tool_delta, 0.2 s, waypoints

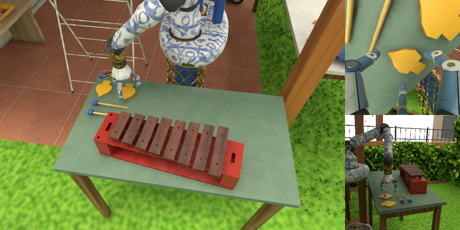R -228 855 818, 1 100 0, 14 0 99, 106, tips 0 -61 147, 52 31 146, -53 31 146. Base. Camera 901, 0 79 61, 100 0 0

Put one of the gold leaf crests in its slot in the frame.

R500500504500500501501t500500500i501500500m500500500
